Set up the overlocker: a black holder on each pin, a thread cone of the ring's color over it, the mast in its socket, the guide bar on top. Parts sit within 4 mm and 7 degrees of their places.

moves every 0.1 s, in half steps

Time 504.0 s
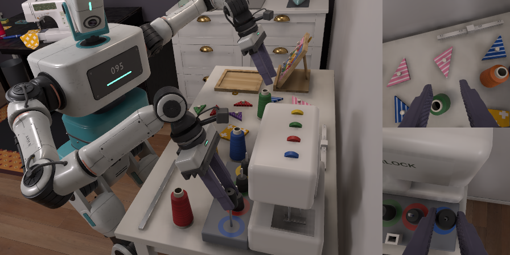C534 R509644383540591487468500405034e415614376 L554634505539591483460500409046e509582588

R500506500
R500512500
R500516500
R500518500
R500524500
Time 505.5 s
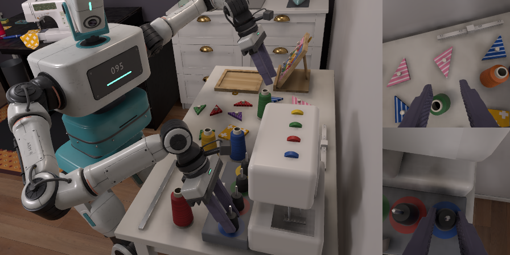C534 R509663383540591487468500405044e412623376 L554634505539591483460500409046e509582588

hold
hold
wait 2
R493488503
R486472505
R473456510
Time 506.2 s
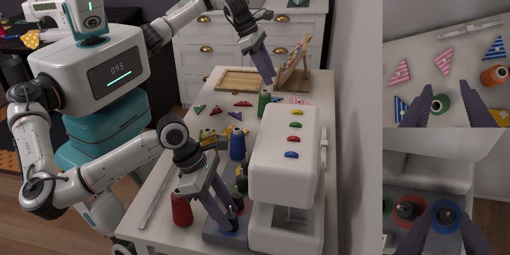C534 R506659384540591487469500405046e411622376 L554634505539591483460500409046e509582588

R460450518500500500516
R446448527
R434452534
R428456534
R427460536
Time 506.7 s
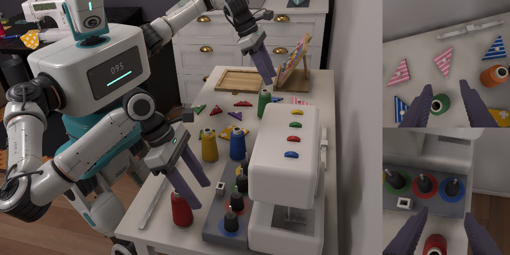C534 R490646392540591487469500405062e403617372 L554634505539591483460500409046e509582588

R431468534
R441480531e469476488
R460496521e473480490
R477508511
R491510506
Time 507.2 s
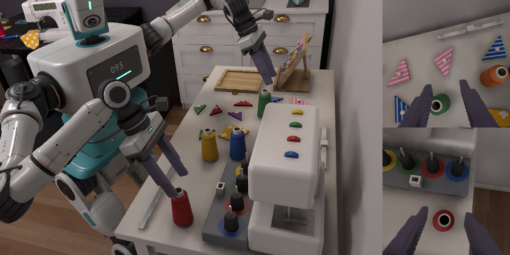C534 R478643398540591487469500405062e395614369 L554633505539591483460500409046e509582588

hold
hold
R500500500
R500502500
R500514500
R500526500
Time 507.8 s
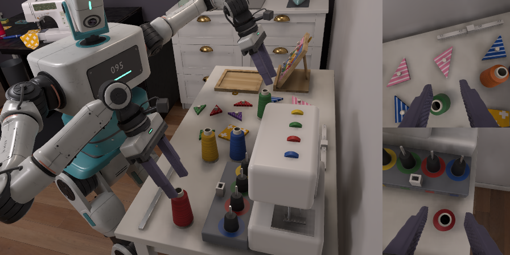C534 R478644398540591487469500405062e395615369 L554634505539591483460500409046e509582588

R500540500
R500548500
R500544500
R500534500
R502524501
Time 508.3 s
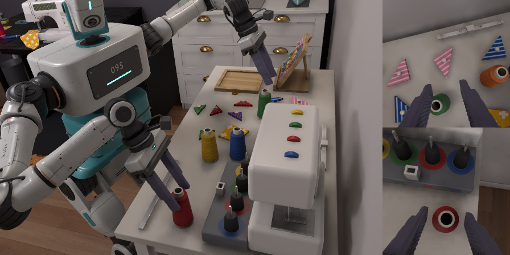C534 R478655398540591487469500405062e392620370 L554634505539591483460500409046e509582588

R500518500
hold
R500502500
R500500500500500500476
hold
hold
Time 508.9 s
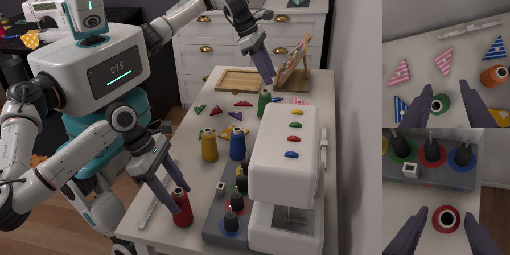C534 R478658398540591487469500405062e391621370 L554634505539591483460500409046e509582588

hold
hold
hold
R500498500
R500486500500500500491
R503468500
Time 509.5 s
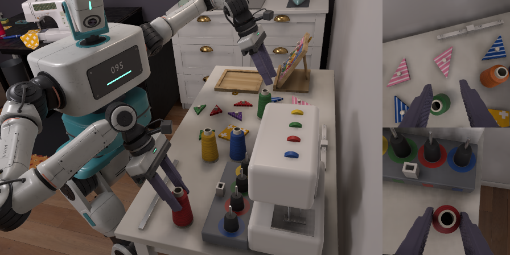C534 R478657398540591487469500405044e391620370 L554634505539591483460500409046e509582588

R507450500
R514436501
R534428500
R556428501
R568436502e568442515
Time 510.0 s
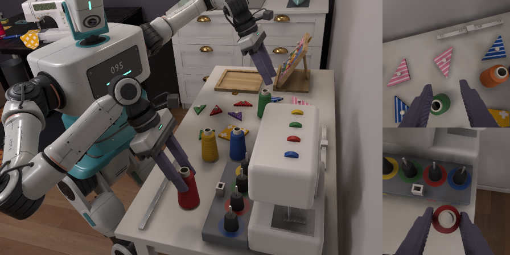C534 R486640398539591487469500405044e403612371 L554634505539591483460501409046e509582588

R575442502e562442517
R580446501e567452526
R582454500
R579468500
R569478500
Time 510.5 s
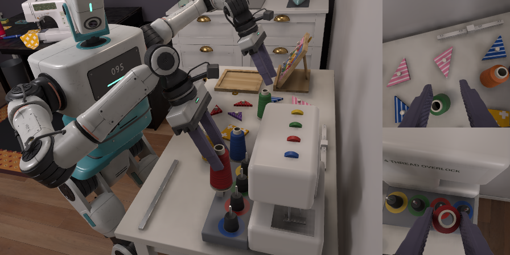C534 R507626399539591488469500405044e421599378 L554634505539591483460500409046e509582588

R546498501498500499500
R524512500
R508512499
R501504498
R500500500
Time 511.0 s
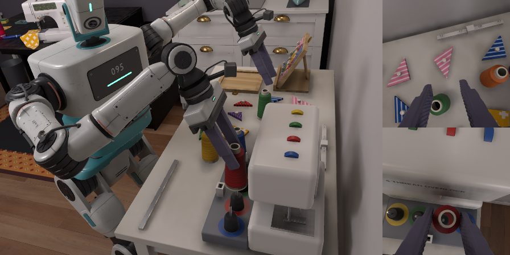C534 R514627399539591487469500405044e425599381 L554634505539591483460500409046e509582588

hold
R500502500
R500516500
R500532500
R500546500
R497552500
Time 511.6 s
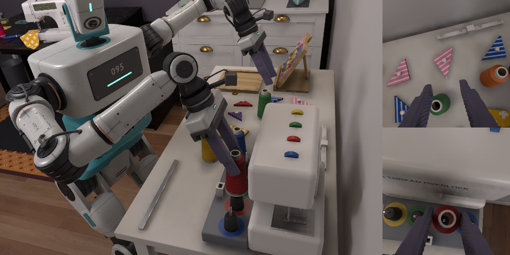C534 R514634399539591487469500405044e424602381 L554634505539591483460500409046e509583588

R498554499
R500550500
R499540502
R500528500
R500520500
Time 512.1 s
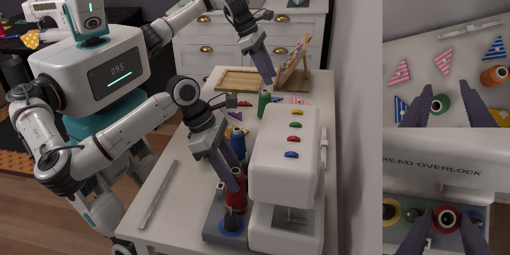C534 R514646399539591487469500405044e422609379 L554634505539591483460500409046e509583588

R500516500500500500510
R500508500500500500509
R500502500
hold
hold
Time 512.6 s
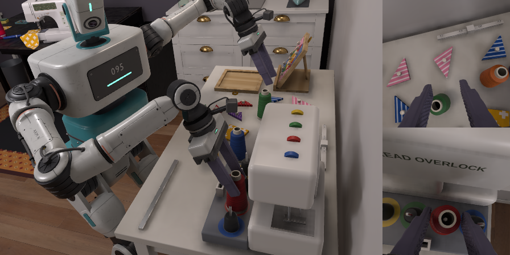C534 R514648399539591487469500405053e422610379 L554634505539591483460500409046e509583588

hold
hold
hold
R493484503
R485468504
R478450506
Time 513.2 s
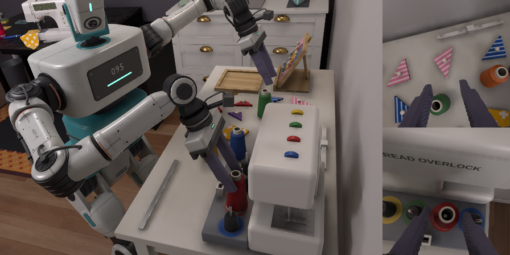C534 R512643399539591487469500405053e421609379 L554634505539591483460500409046e509582588

R473438513
R477440535500494500500
R482454559500490500508
R484478580500490500500
R485496593500490500500
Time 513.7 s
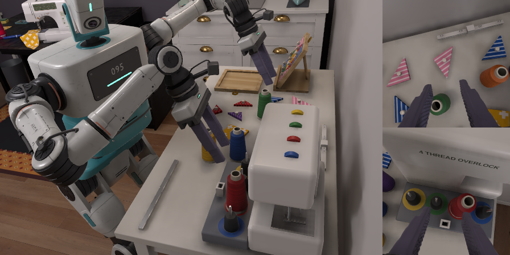C534 R506632414541591489475500403053e424602380 L554634505539591483460500409046e509582588

R483506599502488501500
R483510599502488501500e530482524
R484514597500490500500e528482523
R484514597500490500500e533490529
R484518597500490500500e537500534
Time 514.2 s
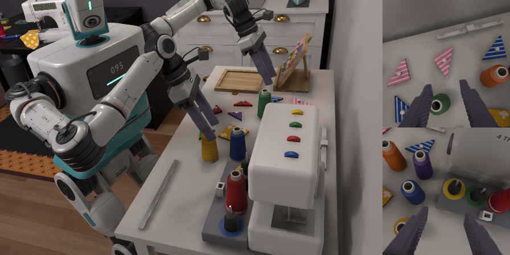C534 R502635442542591493485500401061e432599387 L554634505539591483460501409046e509582588

R485520595500490500500e539508538
R485524585502488501500e535512537
R487530572502490501500
R493530547501492498500
R497524525501494498500
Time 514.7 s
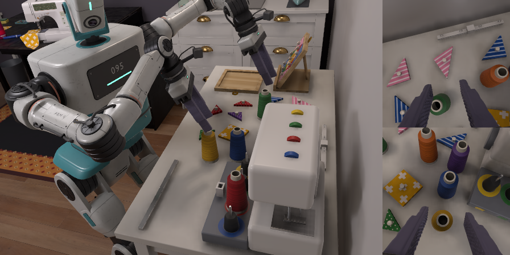C534 R499642461543590497494500400061e441602396 L554634505539591483460500409046e509582588

R499514509
hold
R500500500
hold
R500502500
R501512498
R501524498
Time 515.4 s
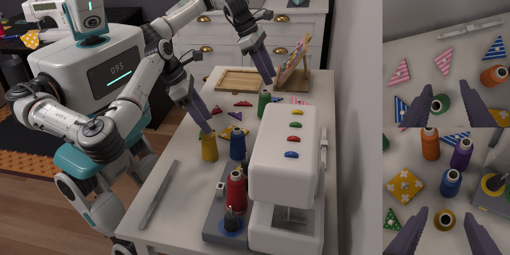C534 R499644461542591498494500400061e441604396 L554634505539591483460500409046e509582588

R501540498
R500550500
R500544500
R500532500
R500524500
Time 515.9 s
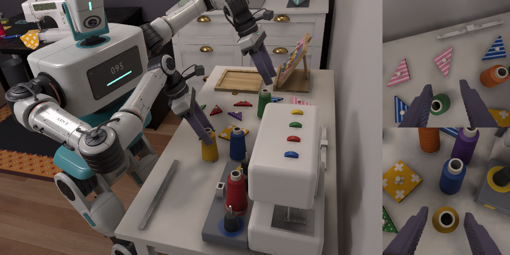C534 R499655461542591498494500400061e440610396 L554634505539591483460500409046e509582588

R500516500
R500510500
hold
hold
R500498500500500500477
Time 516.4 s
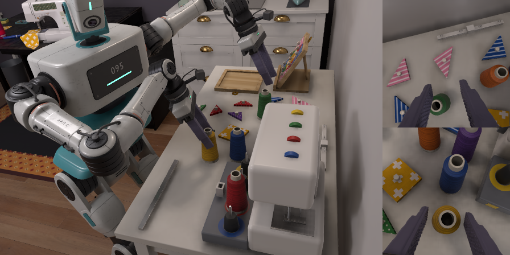C534 R499658461542591498494500400061e440611395 L554634505539591483460500409046e509582588

hold
hold
hold
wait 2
R500498500500500500492
R500486500
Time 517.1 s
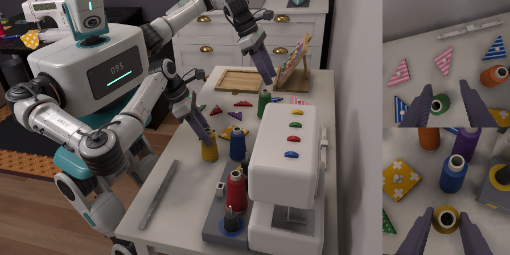C534 R499657461542591498494500400044e440611396 L554634505539591483460500409046e509582588

R501468498
R505448494500504500500
R513432485500510500500
R526428467500512500500
R540430452500512500500
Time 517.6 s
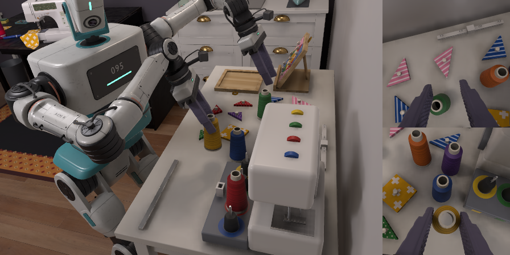C534 R503641456542591495488500401044e441603396 L554634505539591483460500409046e509582588

R549436442500512500500
R554444435498514499500
R556452432498514499500
R556458432498512499500
R554466435500512497500
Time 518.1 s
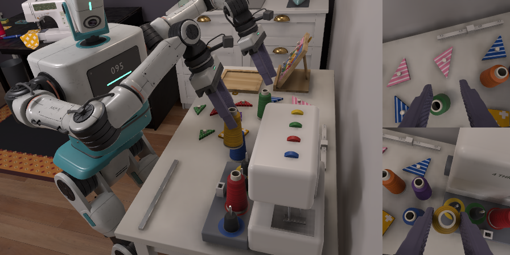C534 R518627438540591490475500403044e440594396 L554634505539591483460500409046e509582588

R548478444500512497500
R534496460498510499500
R517512480498508499500
R506512492
hold
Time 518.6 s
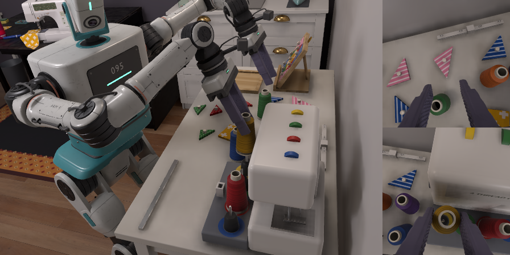C534 R524627430540591486469500405044e441593397 L554634505539591483460500409046e509582588

hold
hold
R500516503
R500534503
R500546500
R500550500
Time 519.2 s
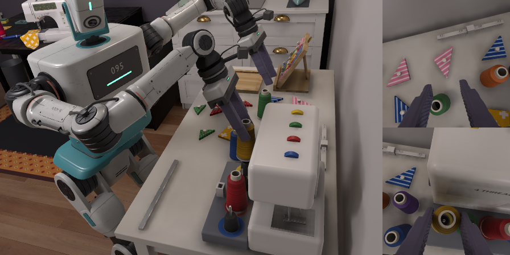C534 R524634430540591487469500405044e441596396 L554634505539591483460500409046e509582588

R500552500
R500550500
R500538500
R499528502
R500518500
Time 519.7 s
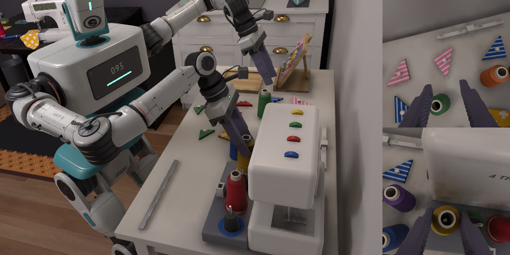C534 R524646430540591486469500405044e440603395 L554634505539591483460500409046e509582588

R500516500500500500510
R500510500500500500509
hold
hold
hold
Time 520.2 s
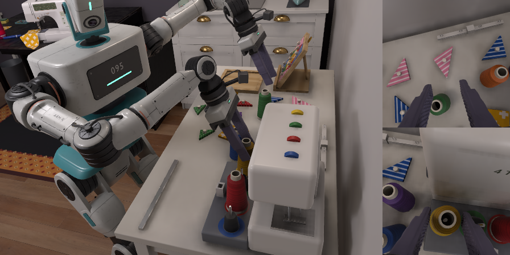C534 R524648430540591486469500405053e439604394 L554634505539591483460500409046e509582588

hold
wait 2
R500484500
R500464500
R500444500
R498434506500496500509
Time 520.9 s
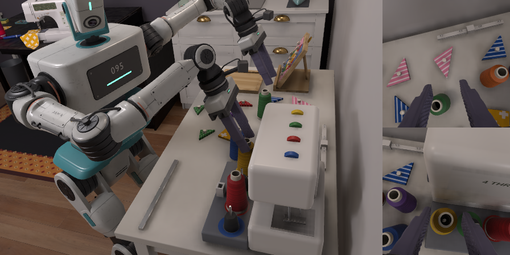C534 R524641430540590486469500405053e440600395 L554634505539591483460500409046e509582588

R495448538500488500500
R493472571500480500500
R490498589500478497500
R488518592500480497500
R489532583500482500500
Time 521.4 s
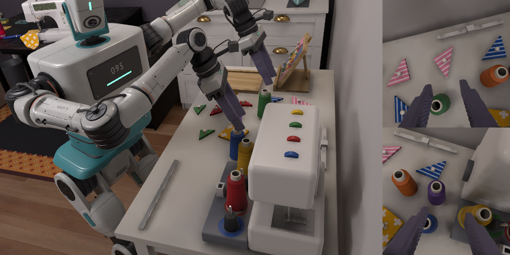C534 R522636451543590494486500401062e444597401 L554634505539591483460500409046e509582588

R492538569500484500500
R495536541501488498500
R497528518501492498500
R499516504
hold
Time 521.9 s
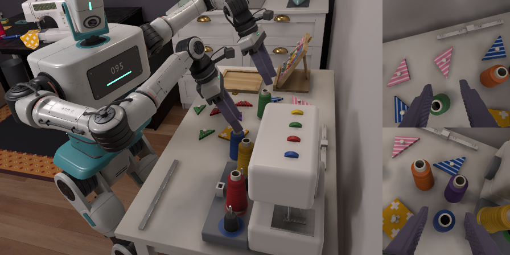C534 R521643459544590497494500400062e446601404 L554634505539591483460500409046e509582588

hold
hold
R501512498
R503526500
R500540500
R499550502
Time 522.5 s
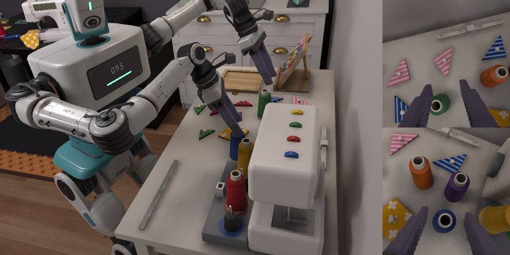C534 R521649459544590497494500400062e446604403 L554634505539591483460500409046e509582588

R500544500
R500534500
R500524500
R499518502
hold
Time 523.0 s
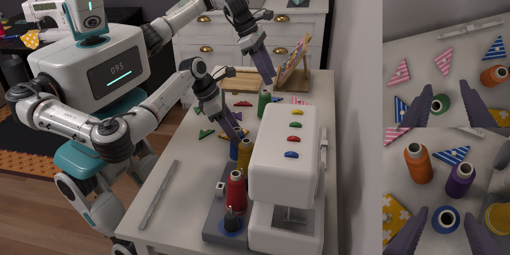C534 R521658459544590497494500400062e445609403 L554634505539591483460500409046e509582588

R500502500
R500500500500500500476
hold
hold
hold
hold
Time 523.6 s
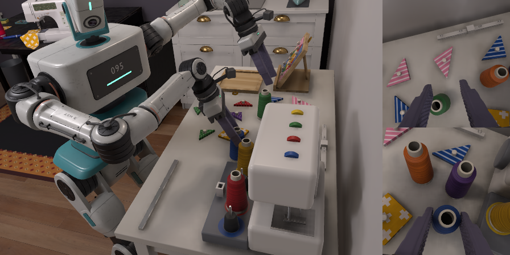C534 R521658459544590497494500400045e445609403 L554634505539591483460500409046e509582588

hold
R500496500
R500482500
R500462500500500500490
R500438500
R500422497
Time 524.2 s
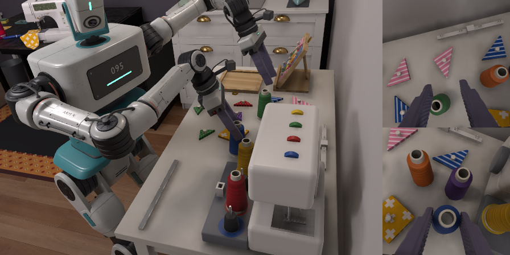C534 R521650459544590497494500400045e446605403 L554634505539591483460500409046e509582588

R490422483500502500500
R477432464500504500500
R466440441500506500500e472484460
R462444423500508500500e462486450
R462448416500508503500
